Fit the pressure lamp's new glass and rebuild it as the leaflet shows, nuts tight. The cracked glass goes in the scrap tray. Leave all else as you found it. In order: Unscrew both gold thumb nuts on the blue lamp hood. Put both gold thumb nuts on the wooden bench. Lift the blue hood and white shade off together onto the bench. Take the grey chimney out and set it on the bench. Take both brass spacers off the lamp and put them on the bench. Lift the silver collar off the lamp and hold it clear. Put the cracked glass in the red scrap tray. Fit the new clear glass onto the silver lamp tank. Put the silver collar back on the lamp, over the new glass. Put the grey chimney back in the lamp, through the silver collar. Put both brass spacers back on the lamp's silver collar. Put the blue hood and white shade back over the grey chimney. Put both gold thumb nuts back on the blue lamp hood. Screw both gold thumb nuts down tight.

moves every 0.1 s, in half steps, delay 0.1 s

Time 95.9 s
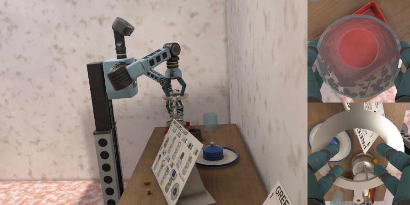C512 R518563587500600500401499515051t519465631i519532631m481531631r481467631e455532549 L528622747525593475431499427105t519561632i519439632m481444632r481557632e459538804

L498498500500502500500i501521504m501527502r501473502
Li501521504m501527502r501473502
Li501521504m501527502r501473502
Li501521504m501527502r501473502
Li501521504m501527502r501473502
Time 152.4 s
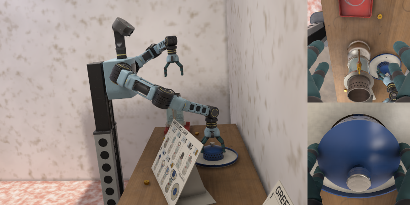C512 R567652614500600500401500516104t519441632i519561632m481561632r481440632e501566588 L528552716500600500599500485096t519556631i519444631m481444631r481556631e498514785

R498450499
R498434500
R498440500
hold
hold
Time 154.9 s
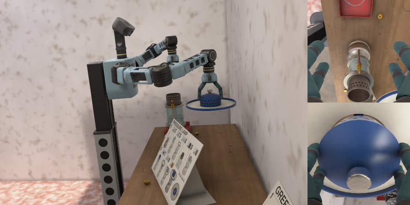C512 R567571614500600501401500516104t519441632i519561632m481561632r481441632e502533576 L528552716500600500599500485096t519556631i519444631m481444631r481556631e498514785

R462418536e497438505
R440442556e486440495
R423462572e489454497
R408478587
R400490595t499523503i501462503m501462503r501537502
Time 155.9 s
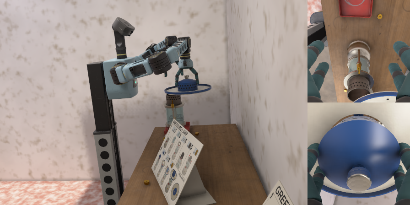C512 R536557644501600500401501516104t519441632i519561632m481561632r481441632e503520579 L528552716500600500599500485096t519556631i519444631m481444631r481556631e498514785

R403504592i501462503m501462503r501537502
R428518567t499523503i501462503m501462503r501537502
R456532540i501462503m501462503r501537502
R479530515i501462503m501462503r501537502
Ri501462503m501462503r501537502
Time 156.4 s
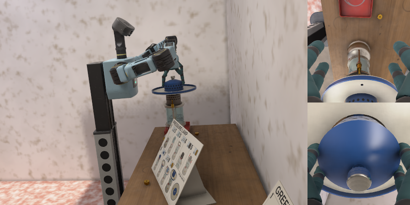C512 R521560659501600500401501516104t519441632i519561632m481561632r481441632e507520585 L528552717500600500599500485096t519556631i519444631m481444631r481556631e498514785

Ri501462503m501462503r501537502
Ri501462503m501462503r501537502
Ri501462503m501462503r501537502
Ri502462503m502462503r501537502
R496502499i502462503m502462503r502537502
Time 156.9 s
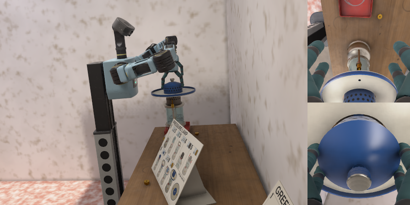C512 R521562659500600500401500515104t519441632i519561632m481561632r481441632e507520585 L528552716500600500599500485096t519556631i519444631m481444631r481556631e498514785

R496510499i502462503m502462503r502537502
R496518499i502462503m502462503r502537502
R496522499i502462502m502462502r502537502
R498524500i502462502m502462502r502537502
R498522500i502462503m502462503r502537502
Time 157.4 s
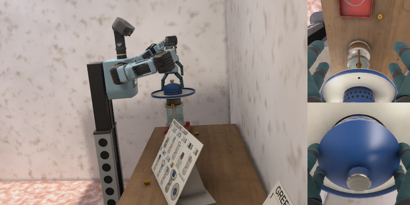C512 R520565659500600500401500515104t519441632i519561632m481561632r481441632e507522585 L528552716500600500599500485096t519556631i519444631m481444631r481556631e498514785

R498522499i502462503m502462503r502537502
R496528499i502462503m502462503r502537502
R498530499i502462502m502462502r502537502
R496526499i502462502m502462502r502537502
R498514499i502462503m502462503r502537502
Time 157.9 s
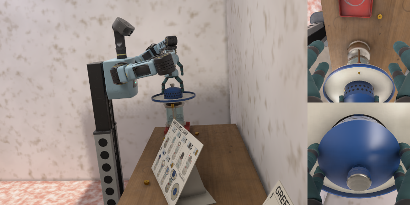C512 R520572659500600500401500515104t519441632i519561632m481561632r481441632e507525584 L528552716500600500599500485096t519556631i519444631m481444631r481556631e498514785

Ri502462503m502462503r502537502
Ri502462502m502462502r502537502
Ri502462502m502462502r502537502
Ri502462502m502462502r502537502
Ri502462503m502462503r502537502
Ri502462503m502462503r502537502
Ri502462502m502462502r502537502
R498500499i502462502m502462502r502537502e498492499
Ri502462502m502462502r502537502e498492499
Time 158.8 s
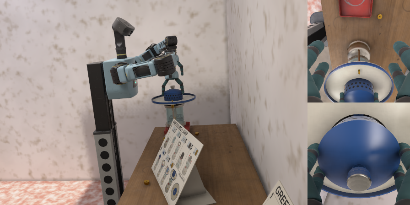C512 R520573659500600500401500515104t519441632i519560632m481561632r481441632e507525584 L528552716500600500599500485096t519556631i519444631m481444631r481556631e498514785

Ri502462503m502462503r502537502
Ri502462502m502462502r502537502
Ri502462502m502462502r502537502
Ri502462502m502462502r502537502
Ri502462502m502462502r502537502
R498502499t499517503i502471504m502471504r502528503 L502502500500496500500
R498500499t500506501i500491502m500491502r500509502 L529512499499482502500
Rt500499500i500501500m500501500r500499500 L557530498499468504500e519504485
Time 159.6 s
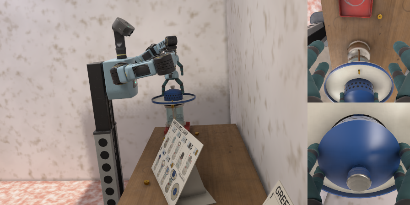C512 R520573659500600500401500515105t519440631i519561632m481561632r481440632e507524584 L529553717500600500599500487096t519556631i519444631m481444631r481556631e498514785

R498498499t500497500i500503500m500503500r500497500 L567560498497456505500e523512484
R497492497t500497501r500497501 L559588498497450503500t500494500i500506500m500505500r500495500
R497470497500502500500 L543610500497448503500t500488500i500512500m500511500r500489500
R493450489500504500500 L535622500494448501500t500488500i500512500m500511500r500489500
R479450456500514502500 L531626501494448501500t500488500i500512500m500511500r500489500
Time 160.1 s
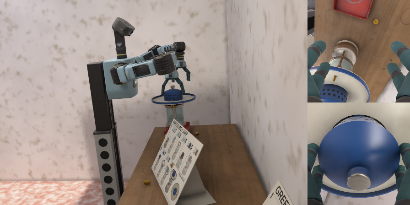C512 R520570659500600500401500516112t519436632i519564632m481564632r481436632e507522584 L540568716496600498598504517080t519548631i519451631m481451632r481550631e502519783

R461468415499524502500t500499500i500501500m500501500r500499500 L531626501494448501500t500488500i500512500m500511500r500489500
R446486380499532504500t500499499r500499499 L531626499495446503500t500488500i500512500m500511500r500489500
R437496361499536504500t500499499r500499499 L530626497497446503500t500488500i500512500m500511500r500489500e519542487
R435500355499538506500t500499499i500501499r500499499 L530628497497448503500t500488500i500512500m500512500r500488500e518542487
R436500357498540507500t500505500i500495500m500495500r500505500 L529628499496448501500t500488500i500512500m500512500r500488500e522544480
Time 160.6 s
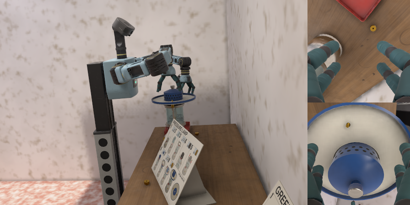C512 R512565640499600501406499534112t519435631i519565632m481565632r481435631e490524564 L547594716495600493585508552045t519529631i519468631m481467632r481534631e506528781

R443500360498540507500t500512500i500489500m500489500r500511500 L529628501494448501500t500490500i500512500m500513500r500487500e520548481
R453502359496540507500t500512500i500489500m500489500r500511500 L531626501494448501500t500495500i500506500m500508500r500489500
R463514359496538507500t500511499i500490499m500490499r500510499 L532628503494448501500t500497500i500505500m500506500r500494500
R472528361498538507500t500511499i500490499m500490499r500510499 L533626502494448501500t500498499i500503499m500504499r500497499
R473552367498540507500t500512500i500489500m500490500r500511500 L531628501494446501500t500494498i500508497m500509497r500493497
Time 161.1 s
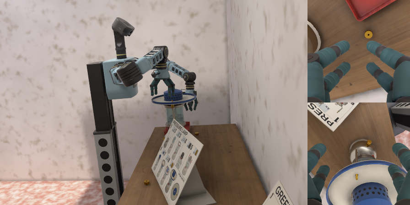C512 R502566610496600502419496559086t519450631i519552631m481552631r481448631e457531550 L554621716496599488560512579021t519518631i519481631m481480632r481519631e510539776

R472574377498540507500t500513500i500488500m500489500r500512500 L531626501496448501500t500499500i500502500m500502500r500498500
R466598389498540507500t500513500i500488500m500488500r500512500 L523618503496458501500t500501501
R459614401499540504500t500512500i500488500m500489500r500511500e384514516 L517606502498470499500m500498501
R448624416499540504500t500512500i500488500m500489500r500512500e391508525 L509572502e503538477
R437628429499538504500t500512500i500488500m500488500r500512500e400502529 L502538501500492498500e502516485
